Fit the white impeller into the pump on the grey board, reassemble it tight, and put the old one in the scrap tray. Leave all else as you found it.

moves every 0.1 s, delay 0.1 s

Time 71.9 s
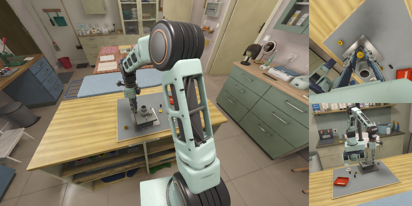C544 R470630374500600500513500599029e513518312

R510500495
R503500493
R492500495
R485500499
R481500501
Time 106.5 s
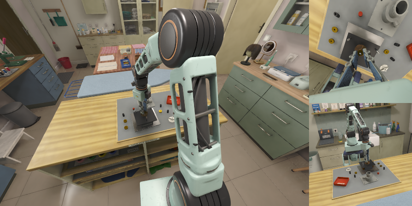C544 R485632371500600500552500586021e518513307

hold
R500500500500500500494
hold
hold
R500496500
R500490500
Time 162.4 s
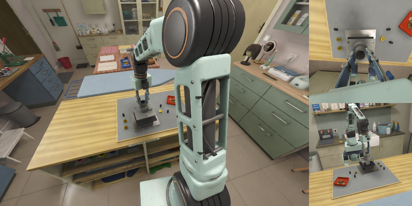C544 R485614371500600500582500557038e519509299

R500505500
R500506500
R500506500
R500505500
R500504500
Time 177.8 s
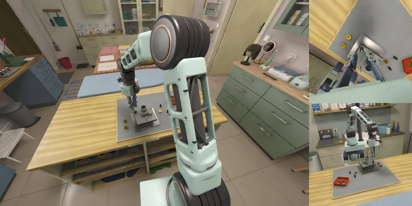C544 R467624372500600500533500594026e514516309

R461511486500488500500
R467526488500487500500
R476538491500487500500
R487538495500489501500
R494532498500491501500
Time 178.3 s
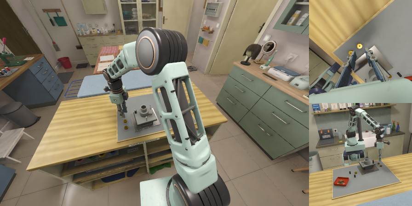C544 R451638366501600500509500600034e505523315

R498522500500494501500
R499514500500497500500
R500506500501499500500
hold
R501499500
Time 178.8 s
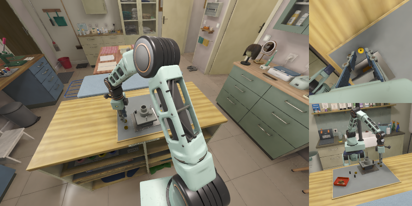C544 R450645366500600500503500600034e503525317

hold
hold
hold
R500505500
R500510500
R500514500
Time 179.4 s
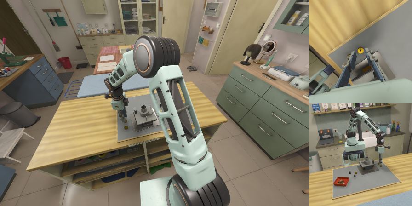C544 R450646366500600500503500600034e503526317

R500516501
R500514500
R500510500
hold
hold
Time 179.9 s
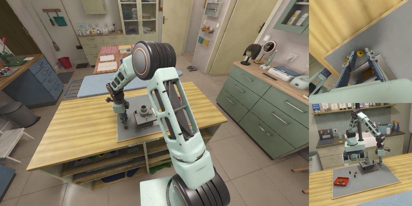C544 R450653366500600500503500600034e501529320

R500500500500499500484
hold
hold
hold
hold
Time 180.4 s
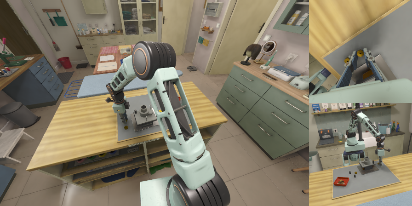C544 R450653366500600500502500600024e501529320

hold
R500500500500500500494
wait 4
R500495500
R500489500
R500480500
R500471500500498500500
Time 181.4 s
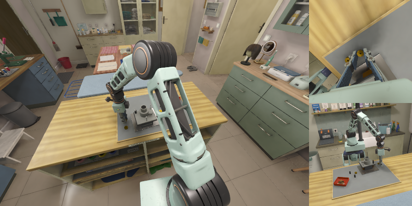C544 R450651366500600500502500600023e502528319

R502462500499493500500
R504457502499488500500
R509453504500485500500
R516453506500485500500
R525462509500486500500
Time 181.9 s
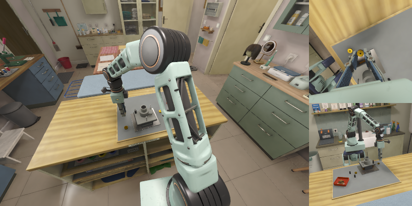C544 R452630367500600500486500599023e509520313

R531474513500487500500
R530489512499489500500
R525500510499492500500
R516507506500495499500
R507508503501497499500
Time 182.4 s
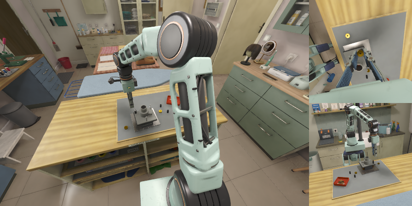C544 R468619373500600499464501593023e519516311

hold
R500502500500499500500
hold
hold
R501503500
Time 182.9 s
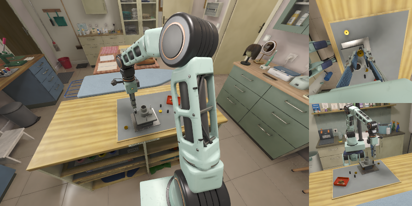C544 R469621373500600500462500592023e519516311

R502506501
R504509501
R504510501
R502509501
R501506500
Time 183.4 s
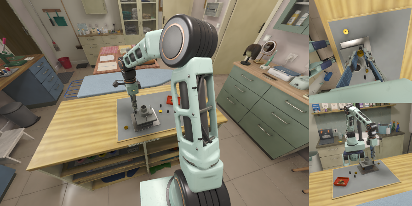C544 R470624374500600500462500592023e519517312

R500503499
hold
hold
hold
R500501501
R500503501
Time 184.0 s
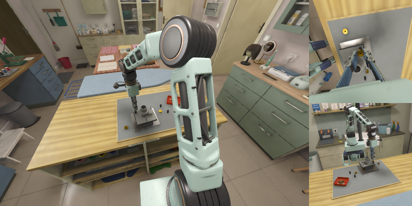C544 R470626374500600500462500592023e519517313

R500504501
R500505500
R500505500
R500500500
hold
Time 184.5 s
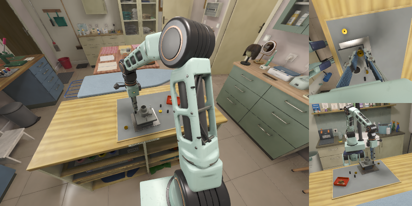C544 R470627374500600500462500592023e519518314

hold
hold
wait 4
R501501499
R501502499
R500502500
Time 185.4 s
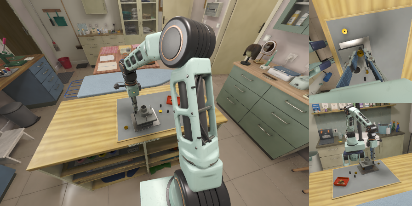C544 R470627374500600500462500592023e519517313

hold
R500501500
R500501499
R501501499
hold
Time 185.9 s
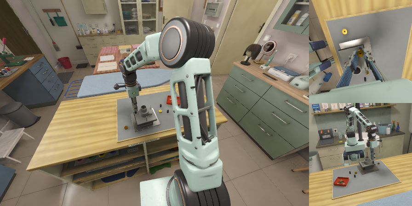C544 R470628374500600500462500592023e519518313

R502501501
R501502501
R500502500
hold
R500501500
R501501500
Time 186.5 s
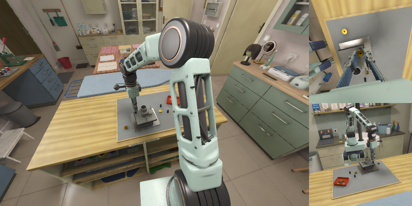C544 R470629374500600500462500592023e519518314

hold
hold
hold
R501501500
R501503500
R501504500
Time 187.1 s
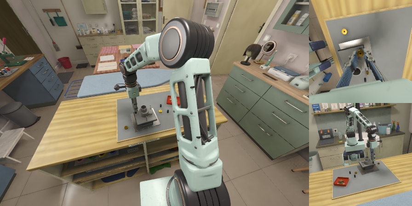C544 R470629374500600500462500592023e519518314

R501503500
hold
hold
R501502500500522500500
R501502500500543500500
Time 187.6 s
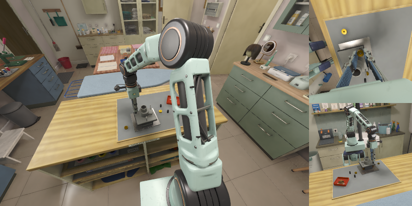C544 R470630374500600500465500594023e519518314

R501502500500551499500
R501502500500548499510
R501502500500530500505
hold
R499500500500502500500
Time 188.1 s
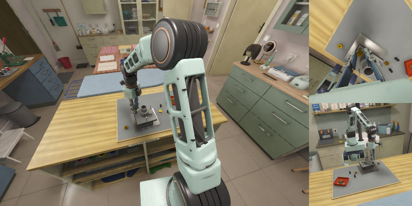C544 R470631374500600500537500593028e514517311

R499499499500499500500
R500499498500492500500
R501498496500486500500
R506498496500484500500
R512499497500486500500
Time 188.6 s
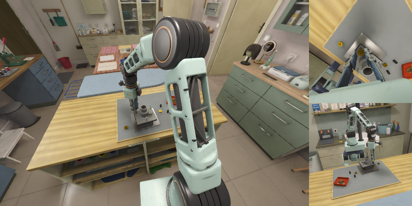C544 R470630373500600500524500597029e515517311

R512499501500492500500
R504499506500497500500
R493500507
R486501504
R482501504
